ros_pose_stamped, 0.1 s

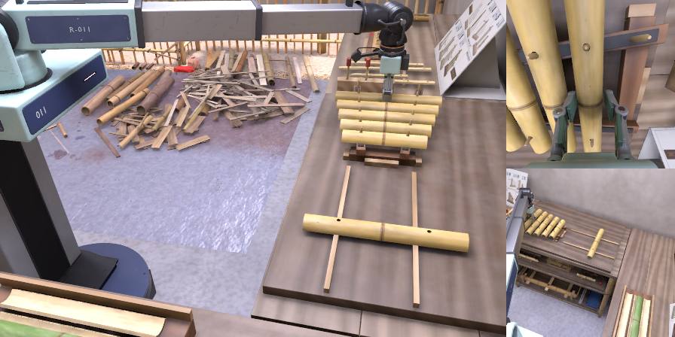R 903 409 74, 0 0 -100, 0 100 0, 46. Camera 889 -838 670, -25 79 -56, 96 26 -6
pose: {position: {x: 0.9034, y: 0.4092, z: 0.0738}, orientation: {x: 0.001, y: 1.000, z: 0.001, w: 0.001}}
gripper: {position: 0.0459}

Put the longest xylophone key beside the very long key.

pose: {position: {x: 0.9030, y: 0.4062, z: 0.0968}, orientation: {x: 0.001, y: 1.000, z: 0.001, w: 0.001}}
